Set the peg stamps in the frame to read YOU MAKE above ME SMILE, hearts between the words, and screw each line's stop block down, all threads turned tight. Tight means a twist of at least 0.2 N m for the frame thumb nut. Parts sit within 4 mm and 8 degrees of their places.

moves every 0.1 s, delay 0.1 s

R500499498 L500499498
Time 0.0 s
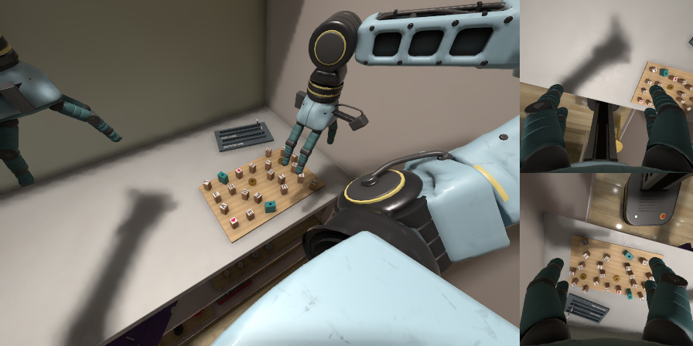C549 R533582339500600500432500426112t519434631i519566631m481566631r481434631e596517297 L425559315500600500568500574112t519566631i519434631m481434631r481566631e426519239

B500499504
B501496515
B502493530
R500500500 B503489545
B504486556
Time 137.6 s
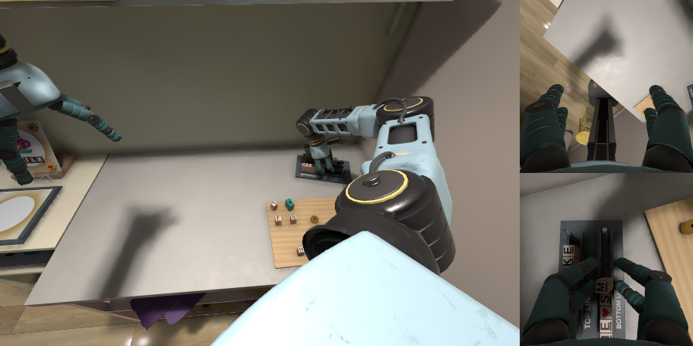C549 R571650389546588492482500402019t519483631i519519632m481518631r481482631e577562335 L425559315500600500568500574112t519566631i519434631m481434631r481566631e426518239

R500495497t500503499i500495499m500496499r500505499
Rt500501500i500497500m500498500r500502500
Rm500498500
R500497499
R501496499m500497500
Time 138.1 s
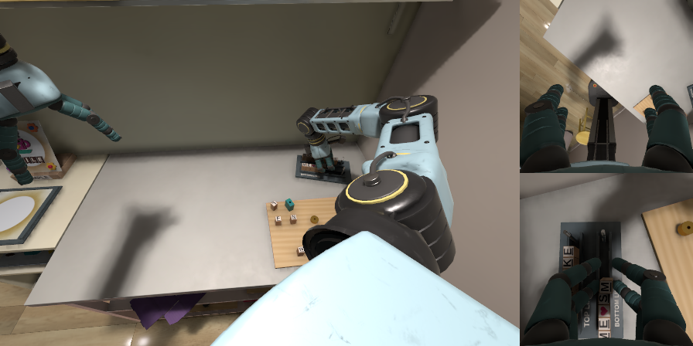C549 R571649388546588492482500402013t519485631i519515631m481516631r481484632e578561334 L425559315500600500568500574112t519566631i519434631m481434631r481566631e426518239

R501494500r500502499
R501494500m500497499
R501494501
Rm500497499
R501497500m500497499r500503499
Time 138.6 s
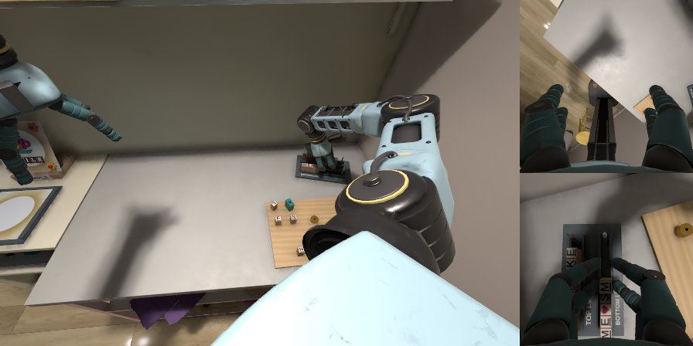C549 R571647389546588492482500402013t519485631i519515632m481516631r481484631e578561334 L425558315500600500568500574112t519566631i519434631m481434631r481566631e426518239

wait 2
R500499499r500504499
hold
R499500499501500500500m500496499
R499502498504500499500
R499503498505500499500
R499503497506500499500m500496498
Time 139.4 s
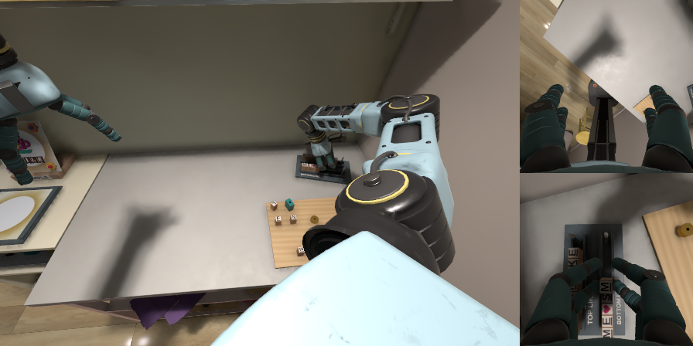C549 R571647389547588493482502402013t519485631i519515632m481516632r481484631e579560334 L425559315500600500568500574112t519566631i519434631m481434631r481566631e426518239

hold
Rr500505498
hold
hold
hold
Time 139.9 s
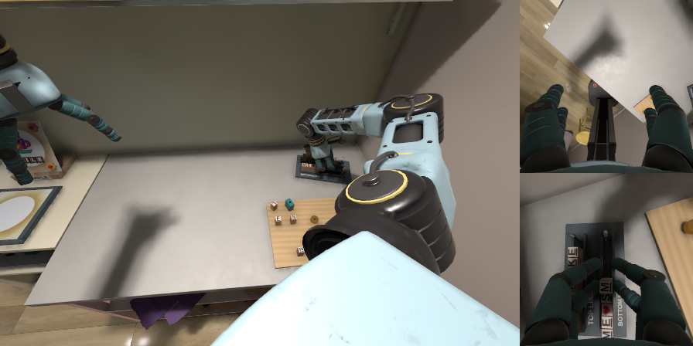C549 R571648389547588497482507402013t519485631i519515632m481516631r481485631e579560334 L425558315500600500568500574112t519566631i519434631m481434631r481566631e426518239

Rm500495499
R500499499
R500500499500499500500
R500502500m500494498
R501504499
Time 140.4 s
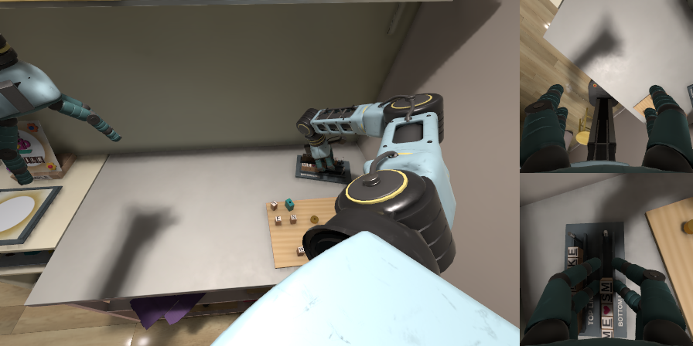C549 R571648389547588497482506402013t519485631i519515632m481516631r481485631e579560334 L425558315500600500568500574112t519566631i519434631m481434631r481566631e426518239

R501507499
R500508499
R499508499t500493499i500506499m500501498r500498499
Rm500502498r500497499
R500503499t500495500i500505500m500503499r500496500
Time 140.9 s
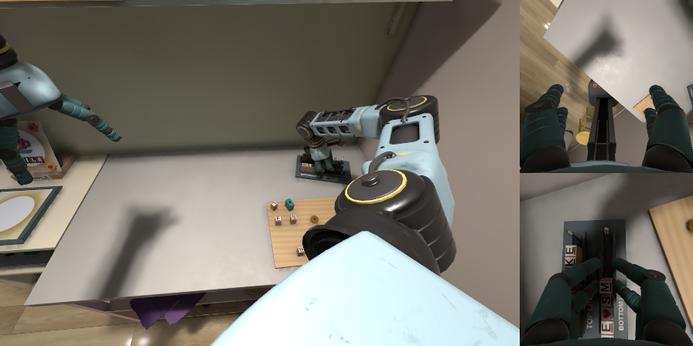C549 R571651389547588497483506402019t519482631i519517631m481516630r481484631e578562335 L425558315500600500568500574112t519566631i519434631m481434631r481566631e426518239

Rm500503500r500496500
Rm500503501
R500499498i500501500m500503501r500498501
Rm500502501
hold
hold
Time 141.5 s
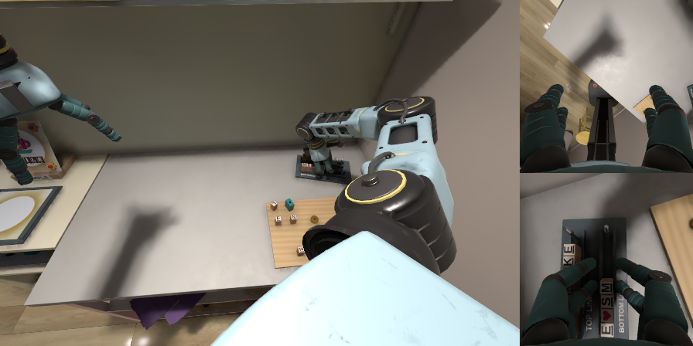C549 R571652389547588497483506402026t519479631i519521631m481521631r481479631e578562334 L425558315500600500568500574112t519566631i519434631m481434631r481566631e426518239

R500494499498500501500
R500487499494500501500
R501480497494502501500
R503476491496505501500
R507480477498507500500
R511487461499509500500
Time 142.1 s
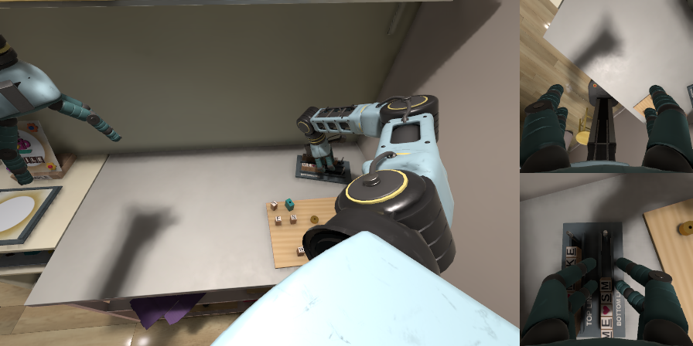C549 R572646388546588491480501402026t519479631i519521631m481521631r481479631e580559333 L425559315500600500568500574112t519566631i519434631m481434631r481566631e426518239

R514493448499509500500
R516497440500509500500e528473478
R517498436500509500500e527473475
R518499434499510500500
R518500433499510501500
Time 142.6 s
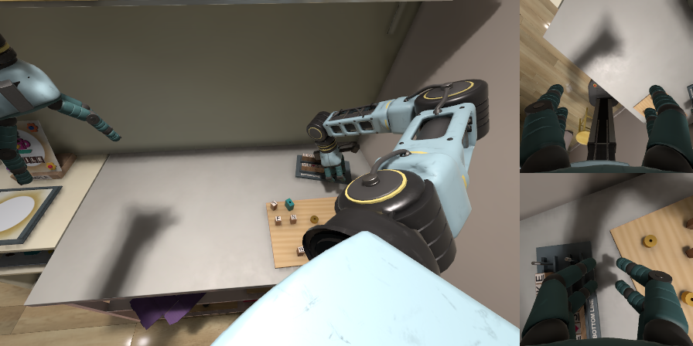C549 R577644367545588487469502405026t519479631i519521631m481521631r481479631e591548324 L424558315500600500568500574112t519566631i519434631m481434631r481566631e426518239

R518500433499510501500
R518500433499509500500
R517499433499509500500
R517499434499509500500e512477474
R517499434499510501500
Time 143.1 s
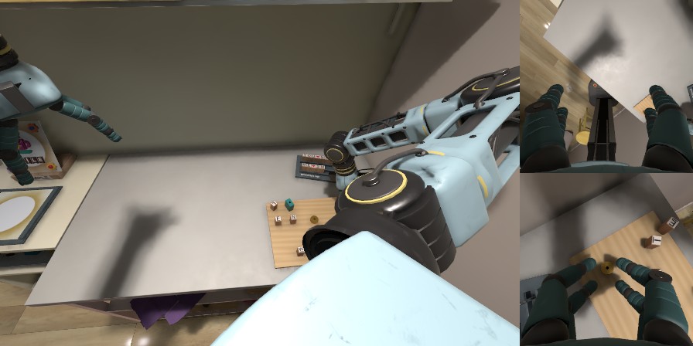C549 R584644341543588481457501410026t519479631i519521631m481521631r481479631e597537314 L424559315500600500568500574112t519566631i519434631m481434631r481566631e426519239

R517500437499510501500
R515501442499509500500
R511503456499507500500
R507504471
R504504485
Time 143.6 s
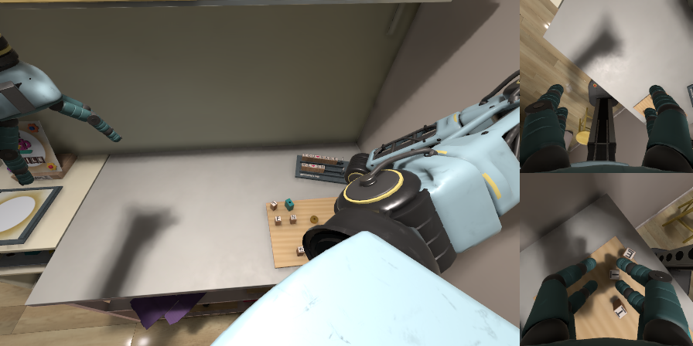C549 R590645319540588476447501415026t519479631i519521631m481521631r481479631e599531307 L424559315500600500568500574112t519566631i519434631m481434631r481566631e426519240

hold
R500501497500501500500
hold
hold
hold
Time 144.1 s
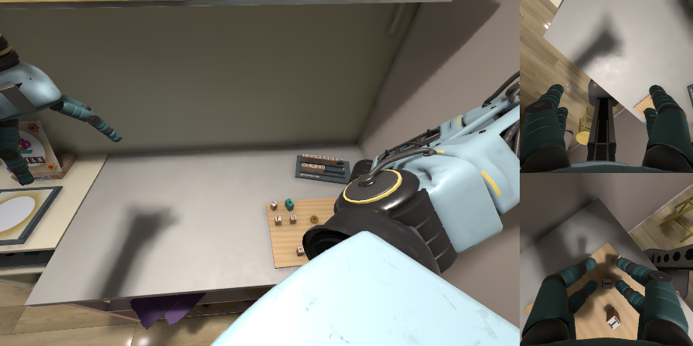C549 R591646317540588474445500416026t519479631i519521631m481521631r481479631e599531307 L424559315500600500568500574112t519566631i519434631m481434631r481566631e426519239

R500505499
R500510499
R500514499
R500514499t500505500i500495500m500495500r500506500
R500511499
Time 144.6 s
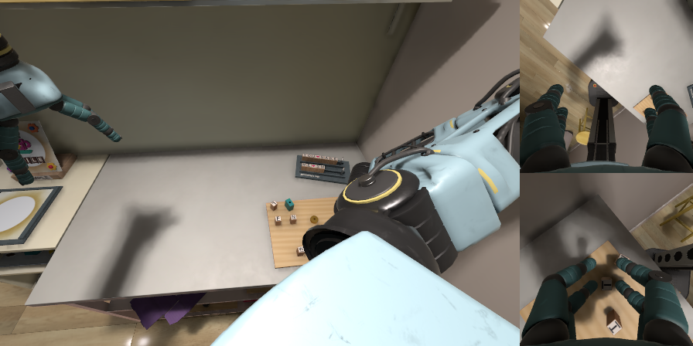C549 R591650317540588474445500416024t519480631i519520631m481520631r481480631e598534310 L424559315500600500568500574112t519566631i519434631m481434631r481566631e426519239

R500508499t500505500i500495500m500495500
Rt500503499i500496499m500497499r500504499
Rt500505498i500492497m500492497r500509497
Rt500507497i500488495m500488495r500513495
R500498499t500506498m500488496r500513495
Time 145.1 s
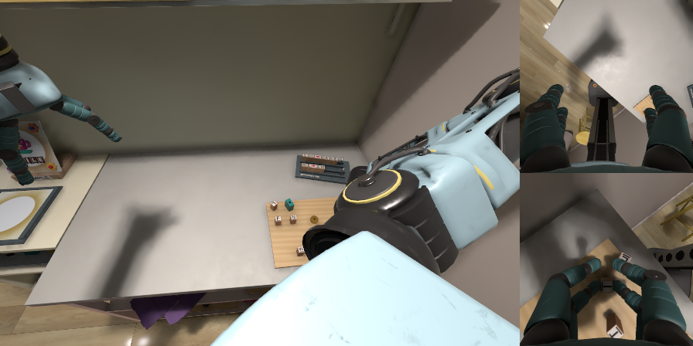C549 R591652317540588474445500416005t519488629i519510629m481515630r481486631e598535312 L424559315500600500568500574112t519566631i519434631m481434631r481566631e426519239

R500493499500502500500e503497494
R499485500500504500500t500495503i500508504m500500501r500499500e505493487
R498473505500510500500
R496466510500516500500t500495502m500499501
R495469515500521500500m500498500
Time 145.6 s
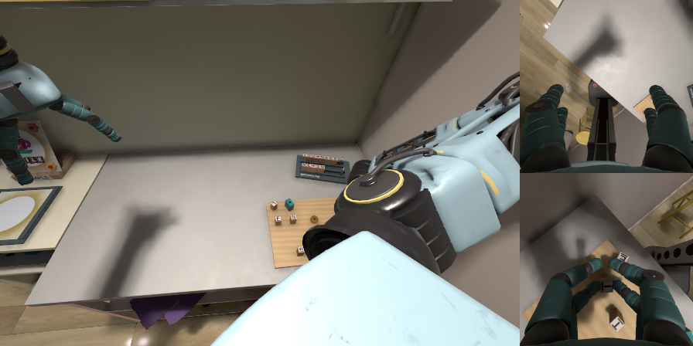C549 R590645319537588471438500422011t519486631i519513631m481517632r481484631e599531306 L424559315500600500568500574112t519566631i519434631m481434631r481566631e426519239

R494478518500524500500r500501500
R494487520500525500500i500501500m500497499
R493494521500526500500r500502500
R493497521500525500500
R493499520500525500500r500503500
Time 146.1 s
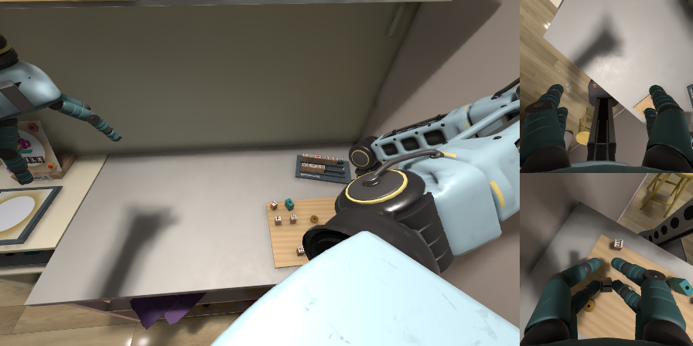C549 R587639327525588460415500447013t519485631i519515631m481516632r481484632e600532306 L424559315500600500568500574112t519566631i519434631m481434631r481566631e426519239

R493499520501525500500m500497499
R493499521501525500500r500503499
R493499521501526500500
R493500522500525501500r500504499
R493500522500525500500r500504499
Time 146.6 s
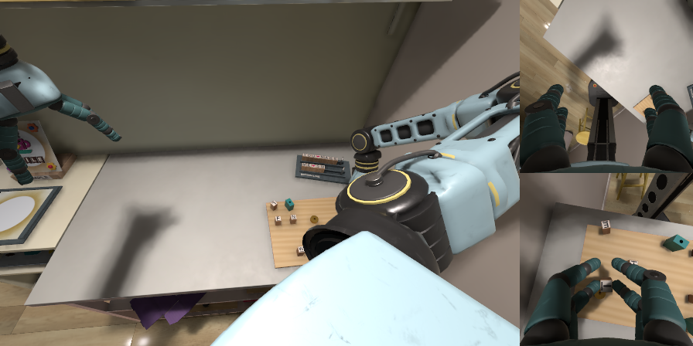C549 R584639335510588454402500480013t519485631i519515631m481515631r481484632e599537310 L424559315500600500568500574112t519566631i519434631m481434631r481566631e426519239

R493499521500525500500
R493499521501525500500r500504498e499512507
R493499521501525500500m500496499
R494499522501525500500
R494500522501525500500
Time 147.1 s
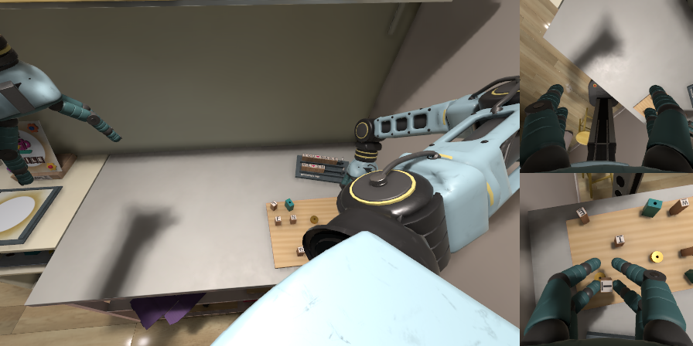C549 R581639345493588453401500515013t519485631i519515631m481516632r481485631e598541313 L424559315500600500568500574112t519566631i519434631m481434631r481566631e426519239

R493499523501526500500
R493499522500526500500m500496498
R493499522500526500500r500504499
R493499522501525500500
R493499523501525500500
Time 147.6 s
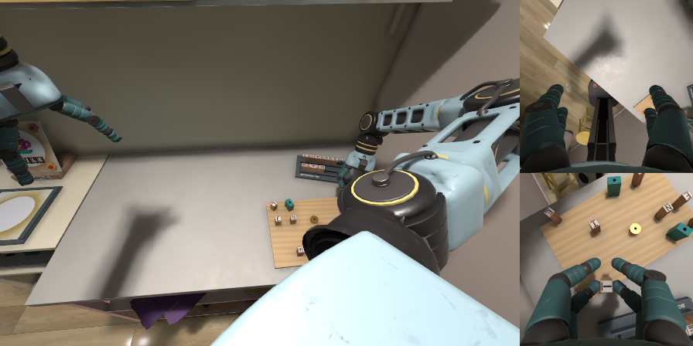C549 R578639354477588459413501549013t519485631i519515631m481515631r481484631e597544316 L424559315500600500568500574112t519566631i519434631m481434631r481566631e426519239

R494499523501525500500m500496499r500505499
R494499523500525500500
R494500523500525500500m500495499r500505498
R494500523501525500500
R494499523501525500500
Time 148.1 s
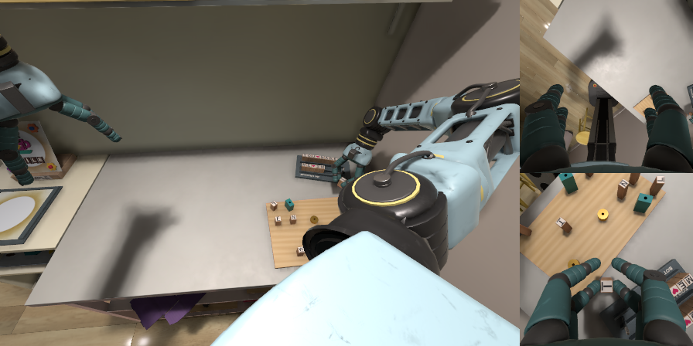C549 R575640365465588469435501576013t519485631i519515631m481516631r481485631e595547318 L424559315500600500568500574112t519566631i519434631m481434631r481566631e426519239

R494499523501526500500
R494498523501526500500
R494499523501526500500
R494499523501525500500
R494499523501525500500m500494498r500505499
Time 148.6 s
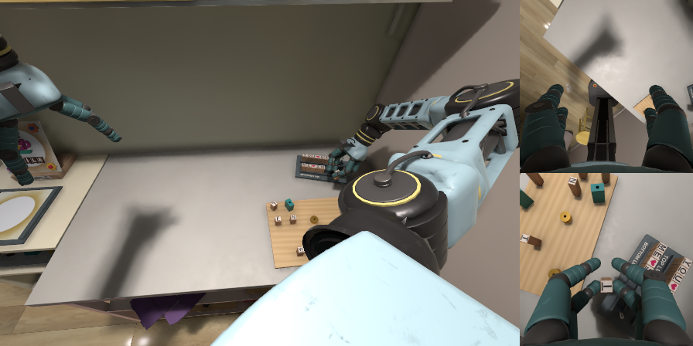C549 R572639375456588484466501594013t519485631i519515631m481515631r481485631e595548320 L424559315500600500568500574112t519566631i519434631m481434631r481566631e426519239

R494499524500525500500
R495499524500526500500
R495499523501525500500r500506498
R495499522501525500500
R496499519501523500500
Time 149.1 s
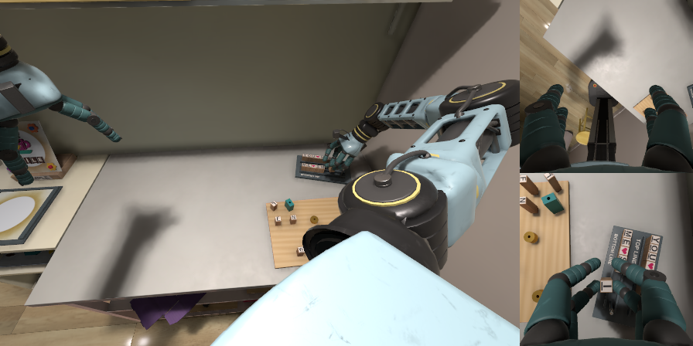C549 R570640385453589500501501600013t519485631i519515631m481515631r481485631e594548321 L424559315500600500568500574112t519566631i519434631m481434631r481566631e426519239

R497500514501518500500
R498500508501512500500
R499500503r500506498
hold
hold
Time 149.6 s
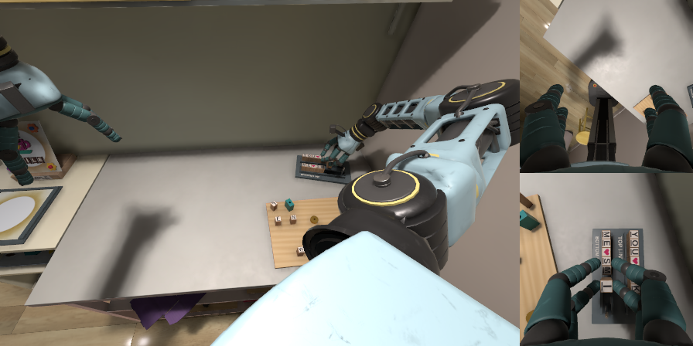C549 R569640390454588508518500598013t519485631i519515631m481515631r481485631e594548321 L424559315500600500568500574112t519566631i519434631m481434631r481566631e426519239

hold
R499508498
R498517499r500507498
R497523499
R497523499
R498519499500500500500m500494497
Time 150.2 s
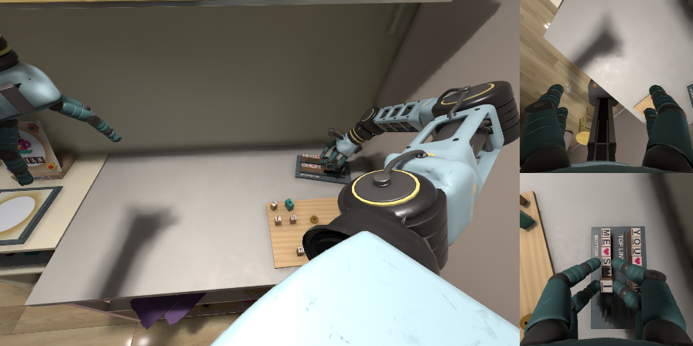C549 R569645390454588508518500598013t519485631i519515631m481515631r481485631e592551324 L424559315500600500568500574112t519566631i519434631m481434631r481566631e426519239

R499514498t500494500i500506500m500499498r500501498
R501509498m500501498r500499498
R500505498m500502498r500498498
Rm500502499r500498499
Rm500503500r500497500
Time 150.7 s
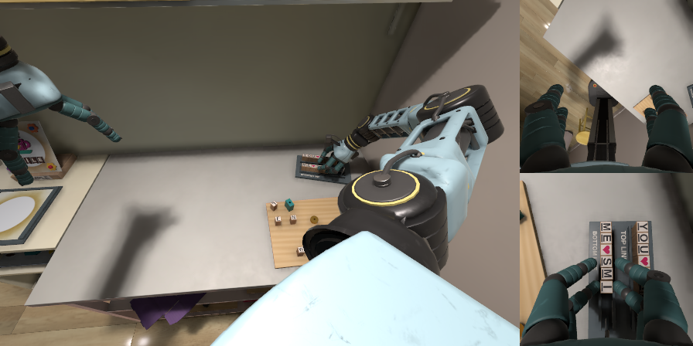C549 R568651390454588508518500598024t519479631i519520631m481517629r481483630e590553325 L424559315500600500568500574112t519566631i519434631m481434631r481566631e426519239

Ri500501500m500503502r500496501
Rm500503502
Rr500498501
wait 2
R500493499500499500500
R499487498500497500500
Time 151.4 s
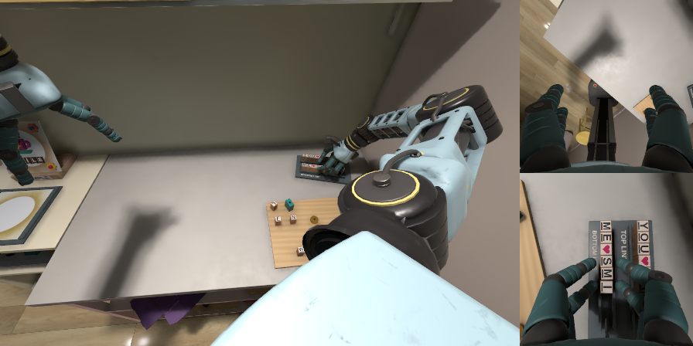C549 R568650390454588508518500598026t519479631i519521631m481521631r481479631e590553325 L424559315500600500568500574112t519566631i519434631m481434631r481566631e426519239

R496482495500492499500
R490481490500486497500
R477486480500482496500
R464492471500479496500
R453496462500478496500
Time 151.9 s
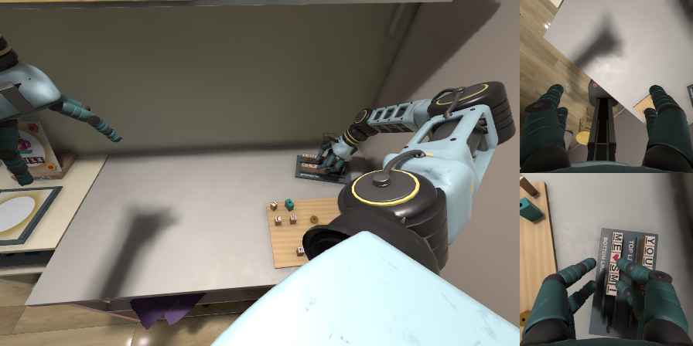C549 R562645385457590500500500600026t519479631i519521631m481521631r481479631e592550323 L424559315500600500568500574112t519566631i519434631m481434631r481566631e426519239

R447498458500478496500
R444498455501478496500
R443499454501478496500
R443499453501477496500
R443499454501478496500
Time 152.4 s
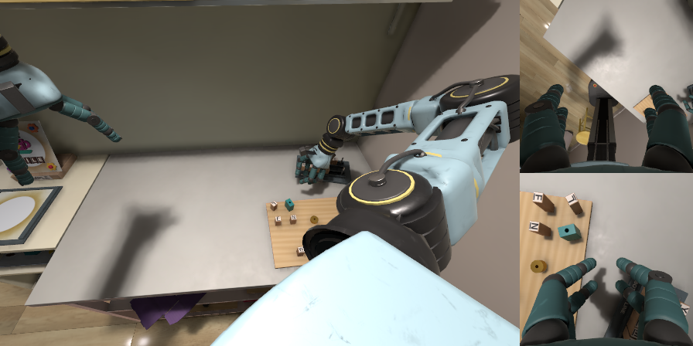C549 R541645367465593489469500595026t519479631i519521631m481521631r481479631e593547322 L424559315500600500568500574112t519566631i519434631m481434631r481566631e426519239

R444499454501478496500
R444499454502478496500
R448500456502478497500
R454501461502479497500
R467503472502484498500
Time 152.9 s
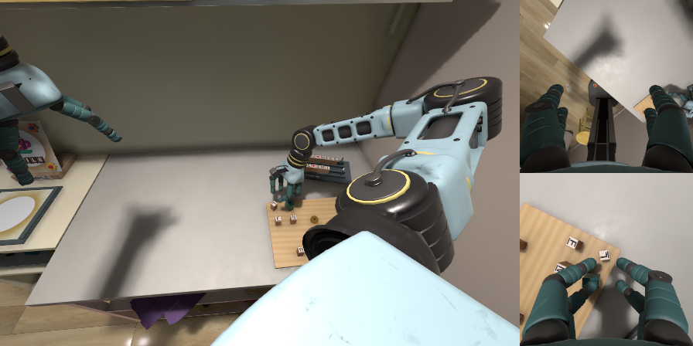C549 R519645350475595482442500581026t519479631i519521631m481521631r481479631e588551327 L425559315500600500568500574112t519566631i519434631m481434631r481566631e426519239

R480504482501490499500
R490503491
R496502495
hold
hold
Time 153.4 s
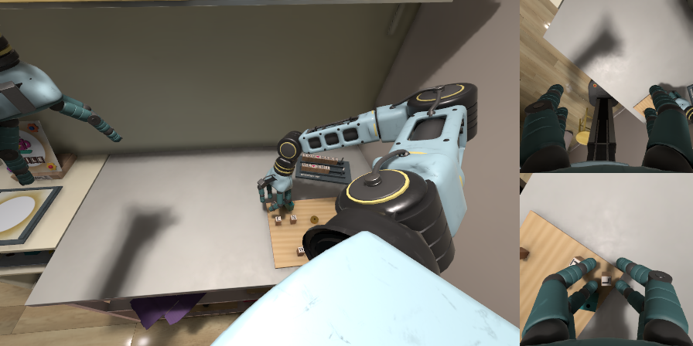C549 R514647345478595480435500576026t519479631i519521631m481521631r481479631e586553329 L425559315500600500568500574112t519566631i519434631m481434631r481566631e426519239

hold
R500504498
R500509498501501500500
R500513499
R500514499t500505500i500495500m500495500r500504500
R501511499
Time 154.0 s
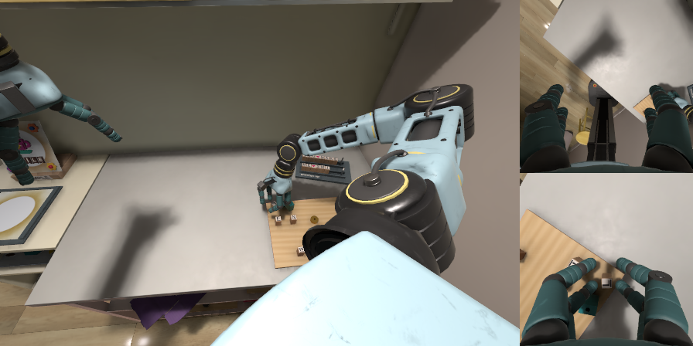C549 R514650345477595481435500576026t519479631i519521631m481521631r481479631e585555330 L425559315500600500568500574112t519566631i519434631m481434631r481566631e426519239

R501508499500500500500t500505500i500495500m500495500r500504500
Rt500502499i500498499m500498499r500501499
R500502498t500505498i500493498m500493498r500507498
Rt500502499i500498499m500497499r500502499
R500498499t500504499i500494498m500493498r500506498
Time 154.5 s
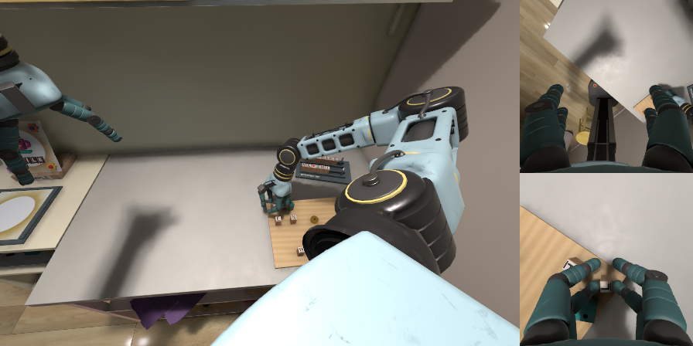C549 R514653345477595481435500576011t519487630i519514630m481515631r481484630e584556331 L425559315500600500568500574112t519566631i519434631m481434631r481566631e426519239

R501492499500499500500t500506498i500491497m500489496r500510497
R503485500500496500500t500506498i500490496m500487495r500512496
R508473503500490500500t500495502i500505502m500501501r500501501
R515466506500483500500t500493503
R521468510500478500500
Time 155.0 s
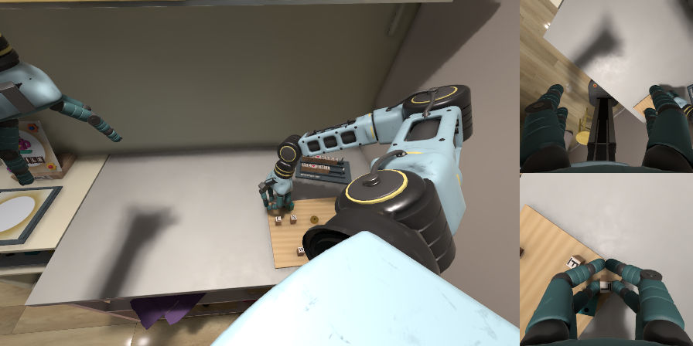C549 R516647346479595479431500572004t519489630i519509629m481515631r481484631e586553329 L425559315500600500568500574112t519566631i519434631m481434631r481566631e426519239

R525477512500475500500
R526487513500474500500r500502500
R527494514500474500500m500498500r500503500e502502499
R527497514500474500500
R528499514500474500500m500498499
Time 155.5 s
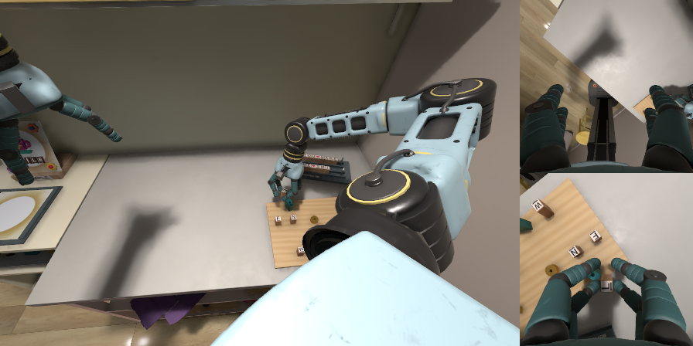C549 R526640351486595474410500544013t519485631i519514631m481516632r481484632e588550327 L425559315500600500568500574112t519566631i519434631m481434631r481566631e426519239

R528499514500473499500m500497499
R528499514500473499500
R528499515500473499500m500497499r500503499
R528499515500474500500
R528499515500474500500m500497499
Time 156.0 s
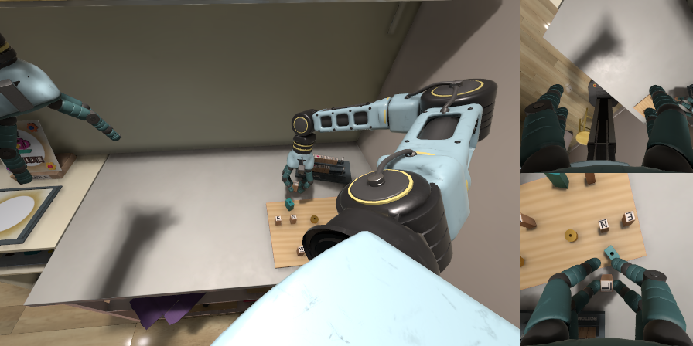C549 R537639358497595470400500509013t519485631i519514631m481516632r481484632e588550327 L425558315500600500568500574112t519566631i519434631m481434631r481566631e426518239

R529499515501474500500m500496498
R529499516501474499500
R528499516501474499500r500503498
R528499516500473499500r500504498
R528500516500473500500
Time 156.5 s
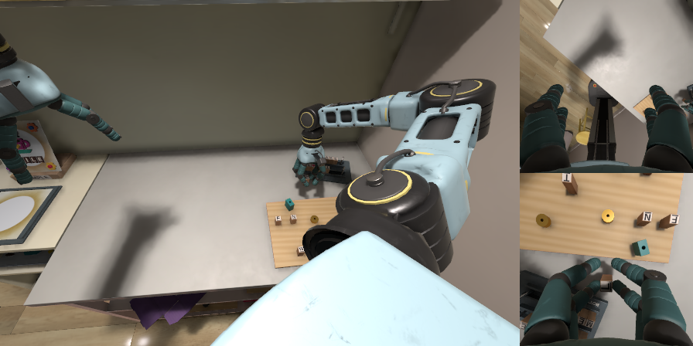C549 R549639365508596472404500472013t519485631i519514631m481515631r481484631e588550328 L425558315500600500568500574112t519566631i519434631m481434631r481566631e426518239

R528500516500473500500
R528499517500474500500m500496499
R527499517501474499500
R527499517501474499500
R527499517501473499500m500495499
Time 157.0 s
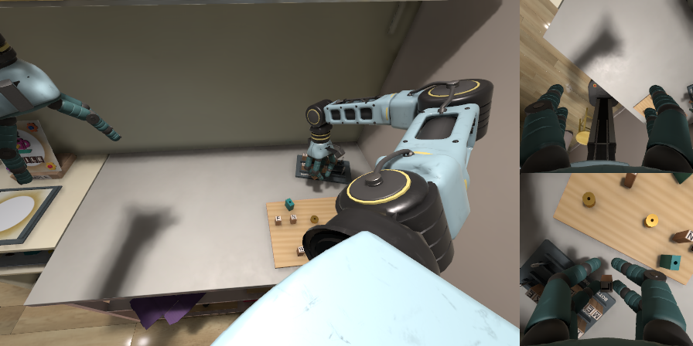C549 R561640372518596476421499439013t519485631i519514631m481516631r481485631e588551328 L424558315500600500568500574112t519566631i519434631m481434631r481566631e426518239

R527498518500474500500
R527498518500473500500
R527499518500474500500r500505498
R527499518501474499500m500495498
R526499517501474499500
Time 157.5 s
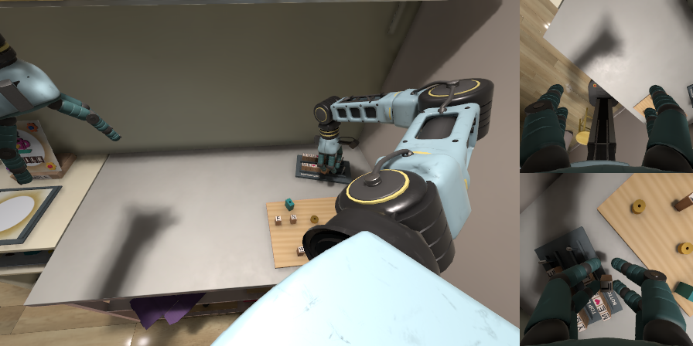C549 R572639380525596484448499415013t519485631i519514631m481515631r481485631e588550327 L424558315500600500568500574112t519566631i519434631m481434631r481566631e426518239

R525499517501474500500
R522499515500475500500
R516500511500481500500
R510500506501488499500
R505500502501494500500r500505499
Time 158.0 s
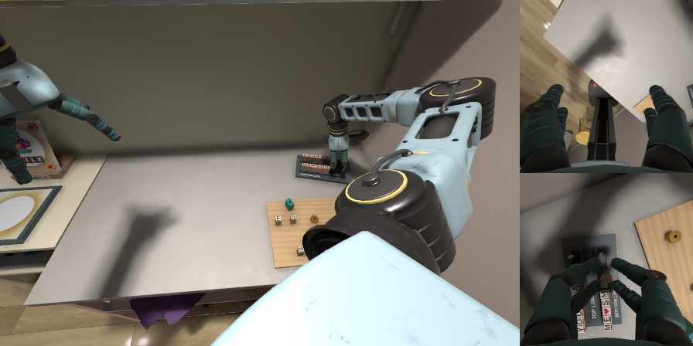C549 R580640387529596493478499402013t519485631i519514631m481515631r481485631e588550327 L424558315500600500568500574112t519566631i519434631m481434631r481566631e426518239

hold
hold
hold
Rm500494498r500506498
hold
R499504499
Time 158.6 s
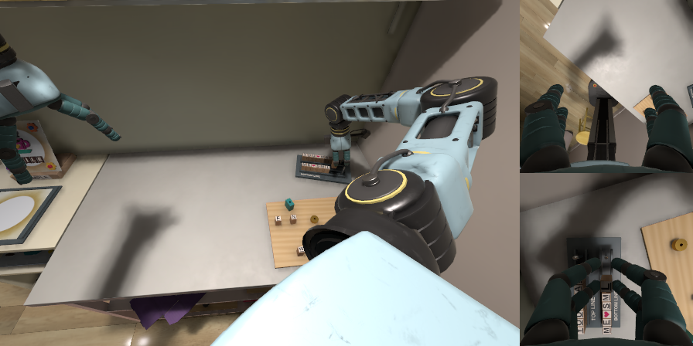C549 R581640387529596495482500402013t519485631i519514631m481515631r481485631e588550327 L424558315500600500568500574112t519566631i519434631m481434631r481566631e426518239

R498513499
R497521500
R497523500
R497521500
R499517498
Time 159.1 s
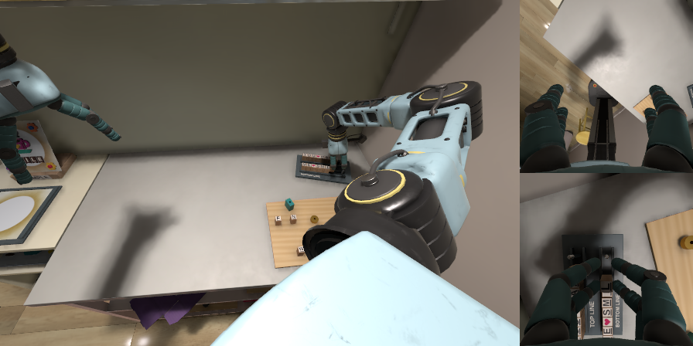C549 R580647388529596494482500402013t519485631i519514631m481515631r481485631e586553329 L424558315500600500568500574112t519566631i519434631m481434631r481566631e426518239

R500512498t500494500i500507501m500501499r500499499
R500507498m500502499
Rm500503499r500498498
Rm500503500r500497499
Ri500501500m500503501r500496501
